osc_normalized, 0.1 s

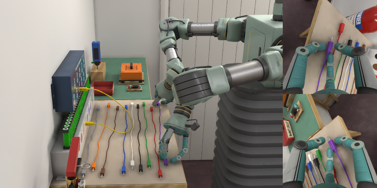R 436 -273 21, 28 -61 -74, -31 67 -67, 27, tips 0 -21 147, 19 11 146, -19 11 146. L 441 216 19, 36 56 -74, 41 62 67, 26, tips 0 21 147, 18 -10 146, -19 -9 146. Base. Camera 549 1194 635, -2 -93 -37, -100 2 0

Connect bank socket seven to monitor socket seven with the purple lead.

[-0.011, 0.014, -0.003, 0.000, 0.000, 0.000, 0.62, 0.000, 0.000, 0.000, 0.000, 0.000, 0.000, 0.000, 0.000, 0.000, -0.012, 0.003, 0.000, 0.000, 0.000, 0.025, 0.62, 0.000, 0.000, 0.000, 0.000, 0.000, 0.000, 0.005, -0.006, -0.001, 0.000, 0.000, 0.000]
